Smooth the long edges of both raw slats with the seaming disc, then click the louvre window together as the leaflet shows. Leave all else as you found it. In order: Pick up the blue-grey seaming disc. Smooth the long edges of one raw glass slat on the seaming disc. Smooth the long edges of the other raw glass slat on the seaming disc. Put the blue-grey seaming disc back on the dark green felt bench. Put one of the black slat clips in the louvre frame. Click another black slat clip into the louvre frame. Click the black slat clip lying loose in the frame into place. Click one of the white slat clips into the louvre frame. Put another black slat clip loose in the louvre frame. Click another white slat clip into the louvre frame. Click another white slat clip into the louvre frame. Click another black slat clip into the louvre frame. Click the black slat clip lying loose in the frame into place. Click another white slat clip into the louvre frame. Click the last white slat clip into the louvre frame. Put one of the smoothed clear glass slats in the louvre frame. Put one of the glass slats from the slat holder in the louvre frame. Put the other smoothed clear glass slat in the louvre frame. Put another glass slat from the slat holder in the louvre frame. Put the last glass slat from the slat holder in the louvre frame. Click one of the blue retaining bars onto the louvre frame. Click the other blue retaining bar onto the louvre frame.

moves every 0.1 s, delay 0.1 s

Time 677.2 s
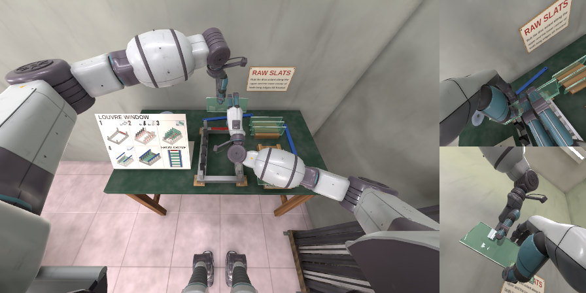C555 R510619392500522598500402522070t521513653i533603654m509603654e614621284 L496611396498598478500478402000t522452653i534432655m509432655e393555328 E500554

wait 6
R500500500t501512499i499494500m500495499
Rt499500500i500499500m500499500
Rt500499500i500501500m500501500
hold
Rt501500500i500501500m500501500
Ri500502500m500502500
Rt500496500i500505500m500505500
Rt500492500i500508500m500508500
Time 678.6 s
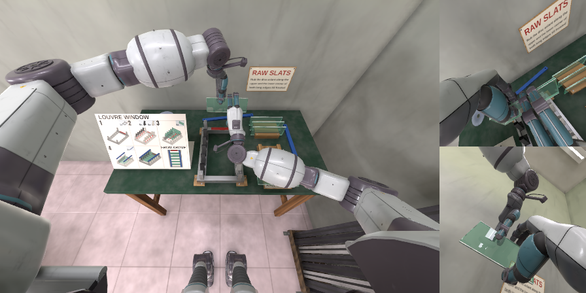C555 R510619392500522598500402522074t522510653i533605654m509605654e614621284 L496611397498598478500478402000t522452653i534432654m509433655e393555328 E500554

Rt500491500m500507500
Rt500495500
Rt500499500
hold
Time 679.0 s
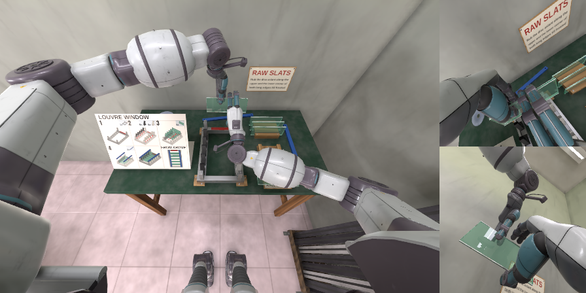C555 R510619392500521598500402521090t522502653i533613654m509613654e614621284 L496611396498598478500478402000t522452653i534432654m509433655e393555328 E500554

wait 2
R503498491
R509494475
R517496470496500500500t500503500i500496500m500497500
R526503480489500500500t500506500i500492500m500493500e529486483
